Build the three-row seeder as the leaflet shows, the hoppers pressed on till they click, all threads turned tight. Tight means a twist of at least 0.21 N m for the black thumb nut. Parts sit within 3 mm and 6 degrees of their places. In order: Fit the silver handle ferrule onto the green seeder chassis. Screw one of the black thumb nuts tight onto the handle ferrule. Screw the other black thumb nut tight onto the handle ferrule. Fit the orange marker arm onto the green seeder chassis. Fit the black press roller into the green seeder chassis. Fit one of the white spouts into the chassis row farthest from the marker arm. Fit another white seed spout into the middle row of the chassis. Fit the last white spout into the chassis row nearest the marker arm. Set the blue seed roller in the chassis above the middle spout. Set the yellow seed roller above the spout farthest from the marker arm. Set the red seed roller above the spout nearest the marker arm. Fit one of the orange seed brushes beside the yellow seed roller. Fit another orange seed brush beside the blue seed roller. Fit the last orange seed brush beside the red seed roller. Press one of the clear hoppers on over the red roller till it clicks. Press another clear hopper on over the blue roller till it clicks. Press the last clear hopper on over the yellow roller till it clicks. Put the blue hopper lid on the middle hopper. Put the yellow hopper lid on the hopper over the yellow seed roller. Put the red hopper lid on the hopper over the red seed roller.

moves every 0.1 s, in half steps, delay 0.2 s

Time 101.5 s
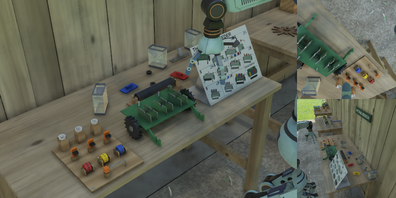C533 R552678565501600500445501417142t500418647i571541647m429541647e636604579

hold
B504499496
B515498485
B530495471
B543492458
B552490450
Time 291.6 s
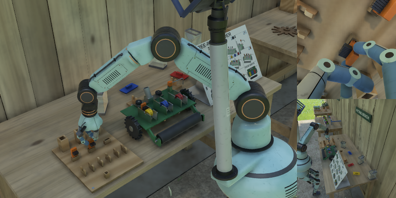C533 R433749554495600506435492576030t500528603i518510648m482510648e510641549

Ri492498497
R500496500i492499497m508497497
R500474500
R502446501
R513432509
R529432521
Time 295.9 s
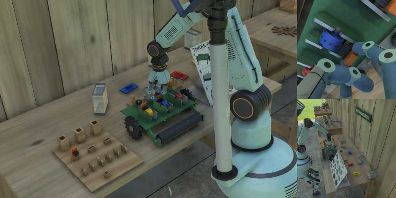C533 R505733607501600504432498573029t500528603i517509647m482508647e555611566

hold
hold
Ri505503500m495503500
Ri505504501m495504501
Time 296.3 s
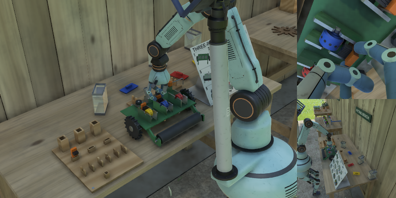C533 R505733607501600504432498573034t500528603i521511646m479510646e555612567

Ri505503501m496504501
Ri503502500m498503500
hold
hold
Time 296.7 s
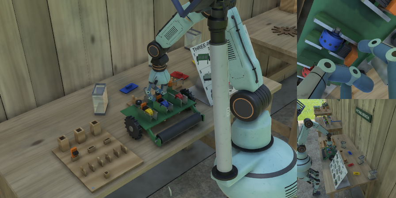C533 R505733607501600504432498573043t500528603i526514647m474514647e555611567

hold
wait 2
R497466498
R487436491
R460446467502500501500t500500499
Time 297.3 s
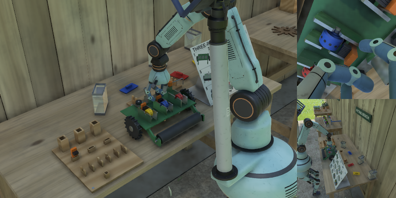C533 R505730607501600504432498573043t500528603i526515646m474515647e556611565

R430474443
R406492428499502502500
R398504420499502502500t500500501
R397512417500502503500t500500501
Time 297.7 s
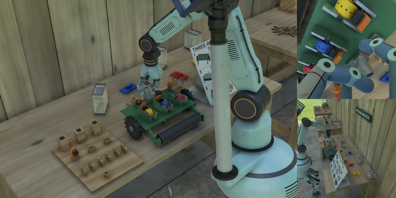C533 R491722596500600505432497574043t500528602i526515646m474515647e554610561

R397518417
R397524417499502504500
R399528421t500500499
R398530420499502504500
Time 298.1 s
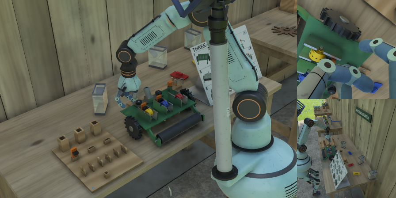C533 R468726579499600506434495575043t500528603i526515646m474515647e539616559

R398530420
R399530418499502504500
R399528421t500500501
R398528420499502504500
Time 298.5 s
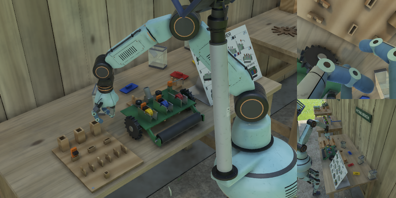C533 R446732561498600506435494576043t500528602i526515646m474515647e523627553

R403528423
R417526433
R436520449499500504500
R464510474
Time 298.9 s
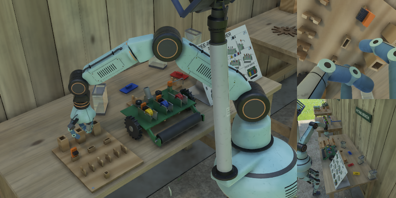C533 R425737544497600506436493576043t500528603i526515646m474515647e508644544

R489504495
hold
hold
R492522501
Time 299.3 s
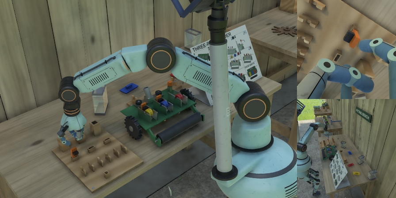C533 R420739541495600506436492576043t500528603i526515646m474515647e505648542

R484544501500498500500t500500499
R487552501
R496546499
R500526500
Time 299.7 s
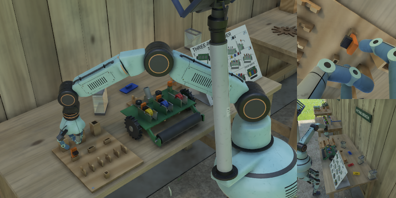C533 R418748541495600506435493576043t500528602i526515646m474515647e502653542

Rt500500501
hold
R500500500
Ri496498501m504498501
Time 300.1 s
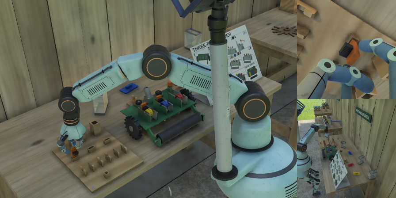C533 R418750541495600506435492576043t500528603i526515646m474515647e501655542

hold
Rm504498501
Ri495497500m505497500
Ri495497499m506497499
Ri494497499m505497499
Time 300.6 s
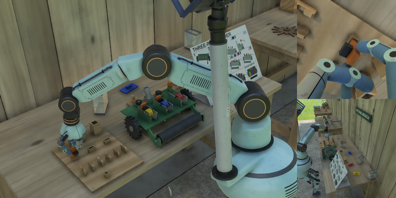C533 R418750541495600506435492576035t500528603i521512647m479512648e501655542

hold
Rt500500499i495498499m504498499
Ri494497499m506498499
Ri493497498m507497498
Ri492497498m508497497
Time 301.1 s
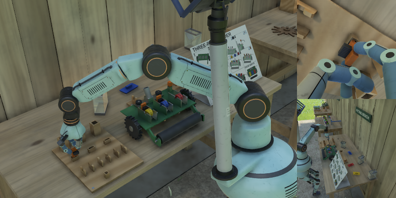C533 R418750541495600506435492576031t500528602i518510647m481510647e501655542

Rt500500501i491498497m508498497
hold
R501496498
R500472500
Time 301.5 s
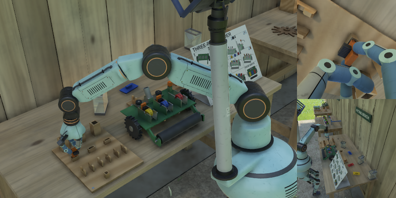C533 R418750541495600506435492576030t500528603i518510648m482510647e501655542

R502446501
R513434509
R528436523
R556446545
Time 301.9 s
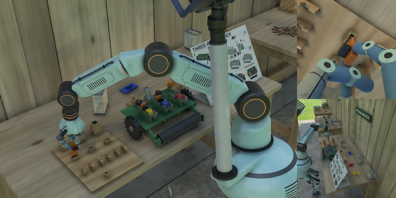C533 R420738542495600506435492576030t500529603i518510648m482509647e504649542

R581456565
R594458575500500497500
R597460577
R597460577
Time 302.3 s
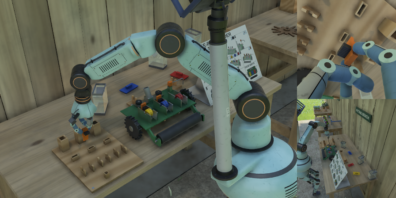C533 R435729554495600506435492576030t500528603i518510648m482509647e517632549

R597460577
R597460577501500496500
R597460577
R596460579500500497500
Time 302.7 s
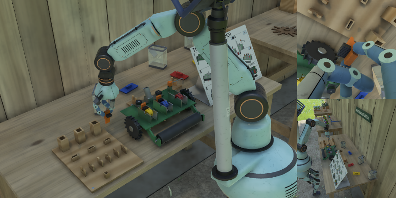C533 R457721571496600505435493576030t500529603i518510648m482509647e535618556

R598462580500500497500
R598466580501500496500
R598472580
R599484581
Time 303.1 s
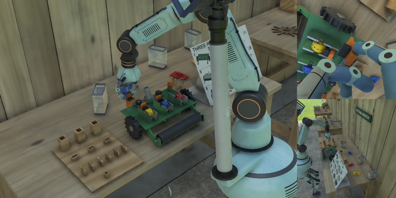C533 R478713588497600505435494576030t500529603i518509648m482509647e552610558

R601494582500500497500
R601498582501500496500
R601504582501500496500
R599518581
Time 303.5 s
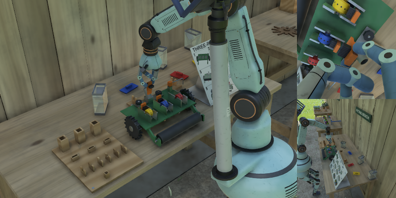C533 R501711605498600504435495576030t500528603i518509648m482509647e564606558

R593530576501500496500
R568542556
R540550533
R516534516
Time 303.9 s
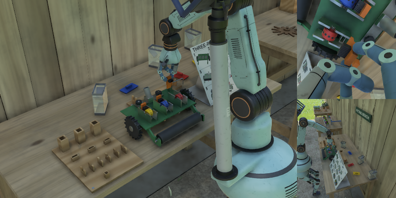C533 R520717620499600503435497576030t500529603i518509648m482509647e566607562

hold
hold
hold
R498522499498502499500
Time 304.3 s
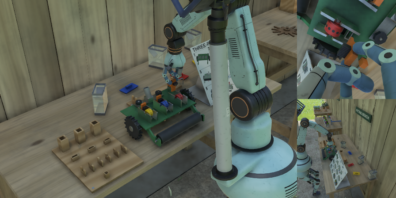C533 R522721622500600504435497576030t500528603i518509648m482509647e565608564

R496540499
R497532500
R500514500
R501512498
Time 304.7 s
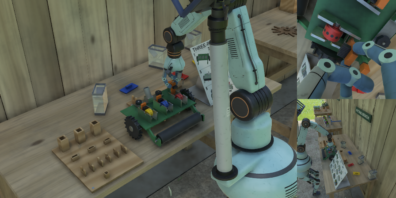C533 R522727622501600503435498576030t500529603i518509648m482509647e563609567

R500518500
R499526502
R500530500
R501520498
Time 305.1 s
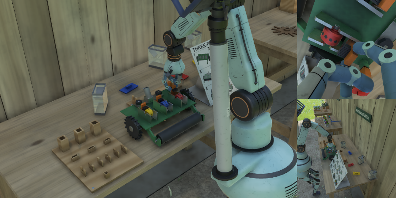C533 R522731622501600503435498576030t500528603i518509648m482509647e561610569

hold
hold
hold
Ri504502499m496502499
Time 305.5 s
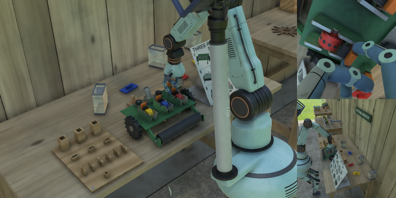C533 R522733621501600503435498576030t500529603i518509647m482509647e560611570

hold
Rt500500499
Ri505503500m495503500
R499500502i505504500m495504500
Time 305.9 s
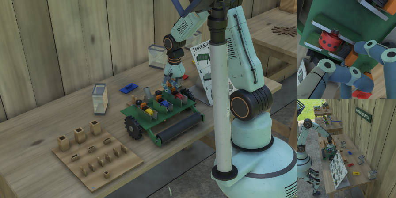C533 R522733621501600503435498576035t500529603i521511646m479511646e560611570

hold
hold
hold
hold
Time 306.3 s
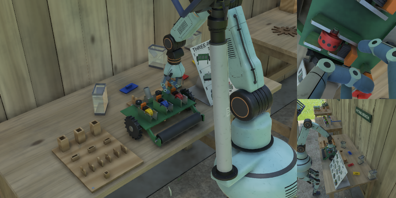C533 R522733622501600503435498576042t500528602i525515647m474514646e560611570

R500474500
R500448500
R501442498
R501450498t500500501
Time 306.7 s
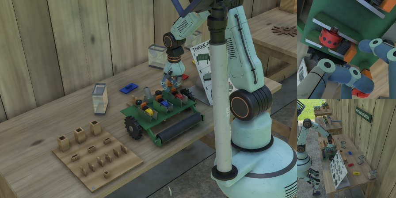C533 R522728622500600503435498576043t500528602i526515647m474515646e562609567

R499470502
hold
R500500500
Rt500500499
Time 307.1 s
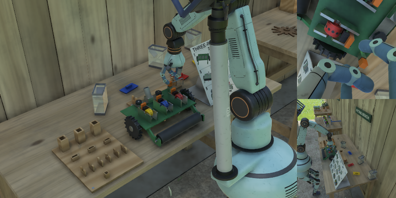C533 R522720622500600503435498576043t500528603i526515647m474515646e565608564

hold
hold
R500466500t500473532i501501500m499501500
R500428500t500438544i512507500m489507500
R500402500t500435536i516509500m485509500
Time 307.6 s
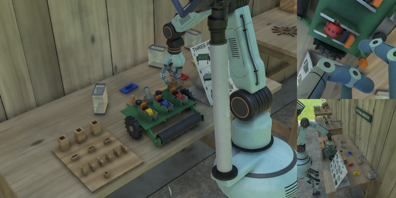C533 R522715622501600503435498576036t500516621i526515647m473515646e566607563

R500396500t500454515
R499408502t500475503
R499430502
R500464500
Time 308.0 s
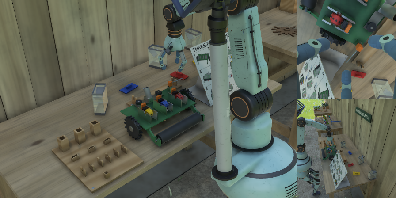C533 R522696621500600504436498576074t500458647i540523647m460523646e572604555

R500488500
hold
hold
hold
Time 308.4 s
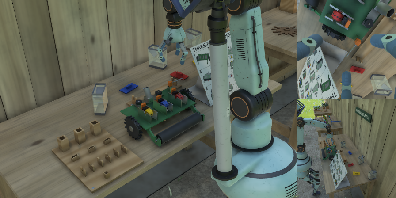C533 R522691621501600503436498576079t500452647i541524647m459524646e573604554

B500498501
B501494503
B502490505
B503486507
B503483508
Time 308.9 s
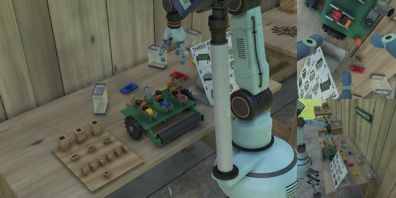C533 R522691623501600503435498576079t500452647i541524647m459524646e574604556

B504479510
B505476512
B506473514
B506471515
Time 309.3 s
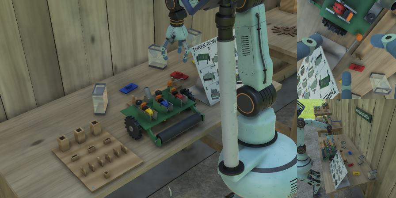C533 R526691628501600503433498574079t500452647i541524647m459524646e579604563

B506468516
B506466516
B507465517
B508463518
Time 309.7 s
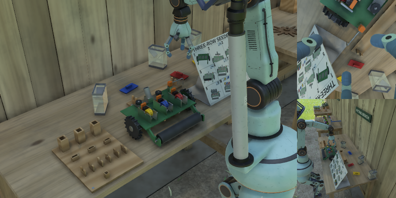C533 R531691636500600503429498571079t500452647i541524647m459524646e587604574

B508463518
B507463518
B507463519
B508464519
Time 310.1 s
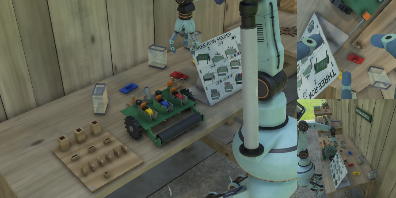C533 R536692647500600503425498566079t500452647i541524647m459524646e596604588

B508464518
B507466517
B506468516
B506469515
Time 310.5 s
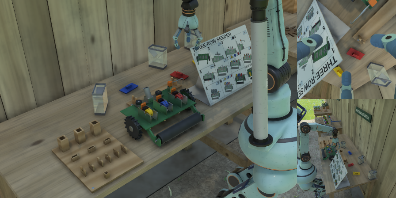C533 R540692657500600503422498562079t500452647i541524647m459524646e603604601

B505472513
B505475512
B505478511
B504482510
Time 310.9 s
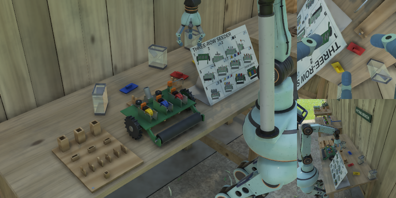C533 R543691665500600503419498559079t500452647i541524647m459524646e609604612

B503485508
B502489505
B501493503
B500496502
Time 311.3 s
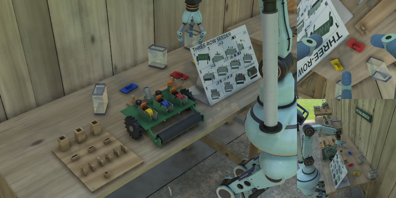C533 R545692670500600503418498557079t500452647i541524647m459524646e611604618

hold
hold
hold
hold
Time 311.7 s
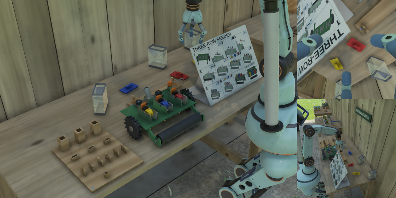C533 R545691670500600503417498556079t500452647i541524647m459524646e612604619

hold
R506498539503502500500
R513496580507504502500
R517496607508506504500
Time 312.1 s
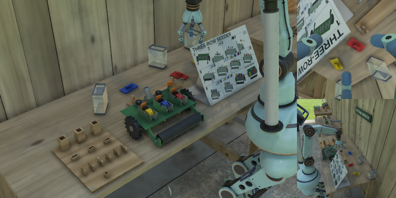C533 R545691673500600504418497557079t500452647i541524647m459524646e611604620

R519498619509506505500
R520510623511506504500
R518524624511508504500
R518534621511508504500
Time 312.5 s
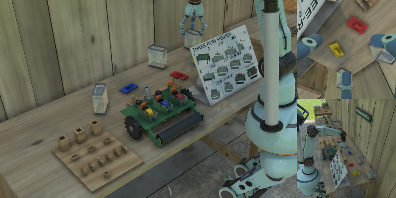C533 R549692699497599510420491560079t500452647i541524647m459524646e606607629

R518540621511506504500
R520544620511506504500
R519544619512508506500
R517544620512508506500
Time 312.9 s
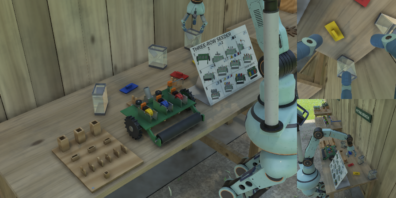C533 R553700725494598517424485563079t500452647i541524647m459524646e600614644

R518544621509506505500
R519542619509506505500
R519544619512506506500
R517542617512506506500
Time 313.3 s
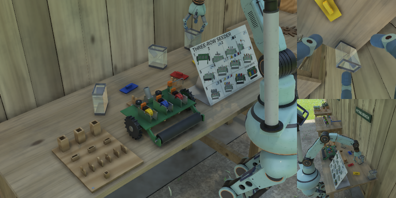C533 R558709752492597523428478566079t500452647i541524647m459524646e597626661

R517544620511506507500
R517544623511506507500
R516544615511506507500
R512546591509506505500
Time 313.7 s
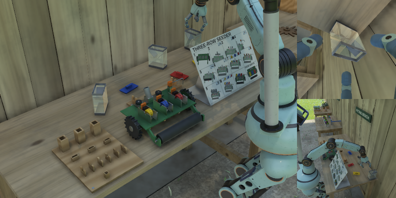C533 R562718779489595531432470567079t500452647i541524647m459524646e597644679

R508542561
R502526532504502502500
hold
hold
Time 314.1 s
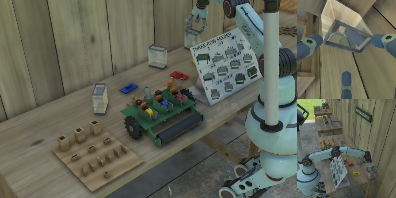C533 R564726793488593534435466568079t500452647i541524647m459524646e598662689

hold
R497526500
R497552497500502500500
R497560497500504500500
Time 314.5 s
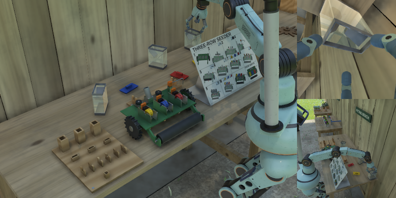C533 R563728793487593535435466568079t500452647i541524647m459524646e598662689

R499550498
R500530500
R500508500
hold
